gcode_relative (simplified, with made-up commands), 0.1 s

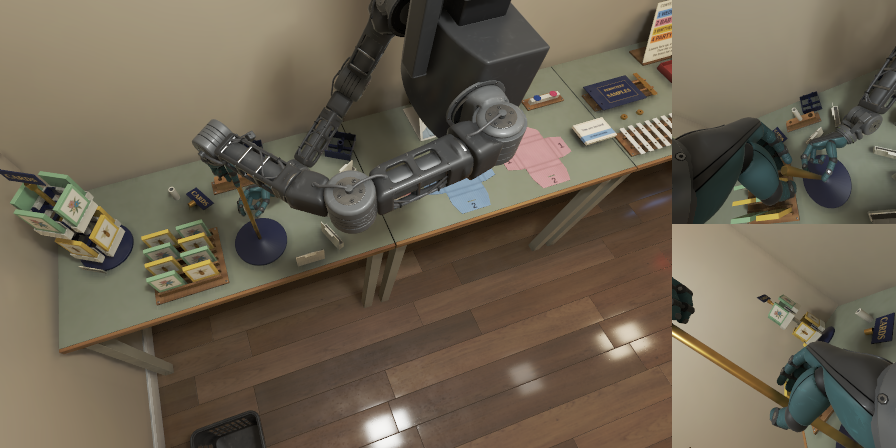R 582 -38 195, 49 87 3, 87 -50 0, 32, tips 15 23 124, 24 71 125, 6 70 125, -10 40 66. L 590 -29 397, -9 27 -96, -29 91 29, 23, tips 15 -28 124, 24 -66 126, 6 -66 125, -10 -40 66. Base. Camera 511 664 1311, -14 -45 -88, -95 32 -1

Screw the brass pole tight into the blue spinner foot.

T2 G91 G1 X-0.2 Y0.2 Z-0.8 A0.1 B0.0 C11.2 S23.5
